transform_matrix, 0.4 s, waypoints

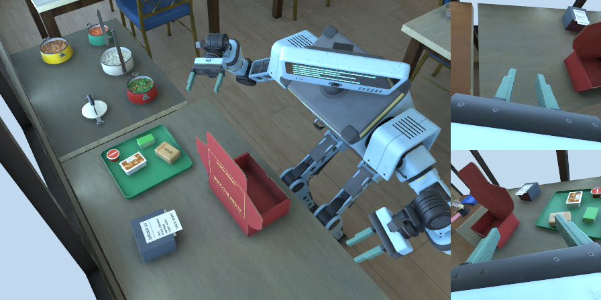R 439 -340 206, 72 64 -27, 61 -77 -19, 98. L 437 418 225, 72 -26 -64, -33 -94 0, 35. Base. Camera 934 620 1175, -33 -54 -78, -84 54 -2
right matrix: 0.334 0.611 0.717 0.439 0.028 -0.767 0.641 -0.340 0.942 -0.194 -0.274 0.206; gripper: 0.098
left matrix: 0.604 -0.334 0.724 0.437 -0.210 -0.943 -0.259 0.418 0.769 0.005 -0.640 0.225; gripper: 0.035
base: 0.000 0.000 0.000

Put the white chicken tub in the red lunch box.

right matrix: 0.451 0.429 0.783 0.521 0.103 -0.896 0.432 -0.316 0.886 -0.114 -0.448 0.154; gripper: 0.092
left matrix: 0.604 -0.334 0.724 0.437 -0.210 -0.943 -0.260 0.418 0.769 0.005 -0.639 0.225
